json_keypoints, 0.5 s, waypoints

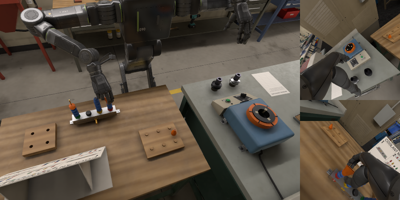R 355 -313 975, 6 -1 -100, 97 22 5, 33, tips 15 24 124, 24 72 125, 6 71 125, -10 40 61, -22 40 55. L 333 350 1224, 0 0 -100, -100 0 0, 96, tips 15 12 123, 21 -106 124, 4 -106 125, -13 -107 122, -28 -104 102. Base. Camera 917 -317 1640, -57 25 -78, 33 94 6
{"right": {"points": [348.2, -312.2, 1094.8, 329.5, -319.3, 973.6, 380.8, -307.4, 976.4], "thumb": [15.2, 23.6, 123.8], "index": [23.9, 71.6, 125.2], "middle": [6.3, 71.0, 125.0], "ring": [-10.2, 40.4, 61.1], "little": [-21.7, 39.9, 55.4]}, "left": {"points": [333.6, 350.0, 1344.1, 275.4, 350.1, 1224.1, 391.4, 350.0, 1224.0], "thumb": [15.0, 12.0, 123.1], "index": [21.1, -105.6, 124.2], "middle": [4.0, -106.2, 125.3], "ring": [-12.5, -106.9, 121.5], "little": [-28.1, -104.4, 102.2]}, "base": [0.0, 0.0, 0.000]}

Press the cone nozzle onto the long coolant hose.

{"right": {"points": [375.4, -277.9, 1133.0, 356.3, -285.2, 1011.7, 408.4, -273.1, 1014.6], "thumb": [15.0, 22.9, 123.9], "index": [23.9, 71.7, 125.2], "middle": [6.3, 71.3, 125.1], "ring": [-10.2, 40.5, 65.2], "little": [-21.8, 40.1, 57.6]}, "left": {"points": [332.9, 350.1, 1343.9, 274.9, 350.0, 1223.9, 390.9, 349.9, 1223.9]}, "base": [-0.2, -0.3, 0.000]}
